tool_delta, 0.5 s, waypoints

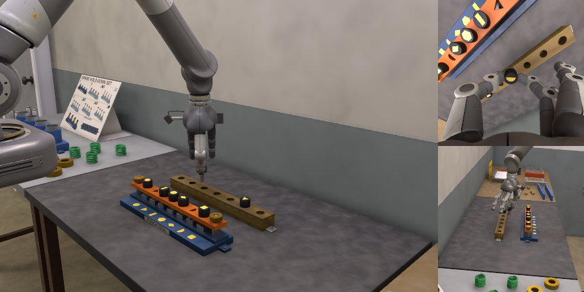R -53 395 1148, 1 100 1, -1 -1 100, 24, tips 0 -25 176, 30 95 176, 0 22 178, -30 100 174. Camera 1382, 0 29 96, 100 0 0

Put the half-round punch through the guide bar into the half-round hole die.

R512383488500501568486t500513496i500500500m500481493r500494502
